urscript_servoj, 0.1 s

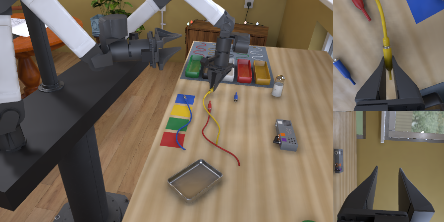R joints 49 9 138 -58 113 92, 403 55 275, 90 43 1, 1 -4 100, 36. L joints -3 49 75 57 84 69, 497 266 28, -1 -11 -99, -95 30 -2, 12. Camera 604 -698 541, -25 80 -55, 95 30 1
servoj([0.8578, 0.1541, 2.4051, -1.0037, 1.9786, 1.6064]) # right
rq_move(132) # right
servoj([-0.0571, 0.8512, 1.3149, 0.9955, 1.4618, 1.2067]) # left
rq_move(214) # left

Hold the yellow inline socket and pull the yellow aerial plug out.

servoj([0.8812, 0.2195, 2.3330, -1.0013, 1.9994, 1.6069]) # right
servoj([-0.0559, 0.7192, 1.3149, 1.0517, 1.4672, 1.2535]) # left
rq_move(232) # left
